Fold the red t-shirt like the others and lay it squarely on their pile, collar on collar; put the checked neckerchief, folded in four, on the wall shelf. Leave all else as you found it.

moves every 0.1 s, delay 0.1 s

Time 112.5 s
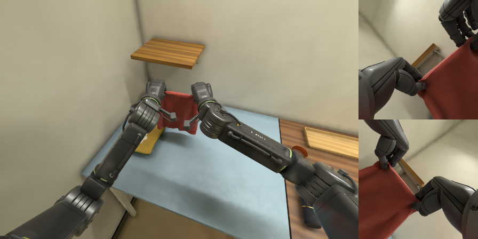C546 R518592371500567574475428565001t512527603i518541605m504542607r489539603l476540591e588594284 L488592376509567574491574433001t514473604i518458605m503459607r490461603l477460592e437616278

R486499505500501500500e486498509 L486499507
R478499509e478498513 L478499511500501500500
R473499512501502500500e472498514 L473499514
R469499514 L469499517
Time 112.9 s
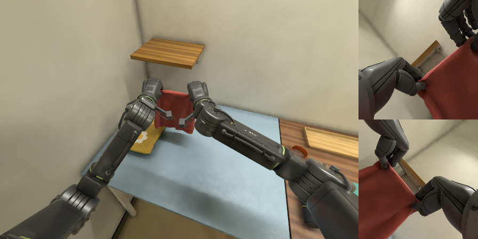C546 R514592373500567574475428565001t512527603i518541605m504542607r489539603l476540591e585594286 L483592379510567573491574433001t514473604i518458605m503459607r490461603l477460592e435615279

R466499515 L466498519500502500500
R464499516500501500500 L465499520
R463499517500502500500 L463499521501502500500
R462499518 L463499522
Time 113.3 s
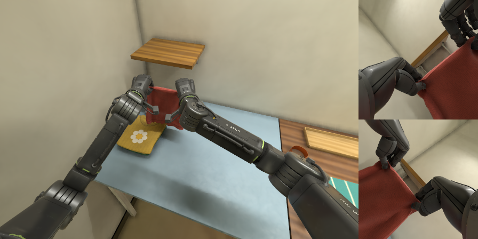C546 R503592378502567574476428565001t512527603i518541605m504542607r489539603l476540591e574593290 L473592385511567573489574433001t514473604i518458605m503459607r490461603l477460592e427611280

R462500518500502500500e456490512 L463499523501502500500
R464500518e456487512 L464500523500502500500
R465501518501502500500e458482511 L466501522500502500500
R468503517e461478511 L469502521500502500500
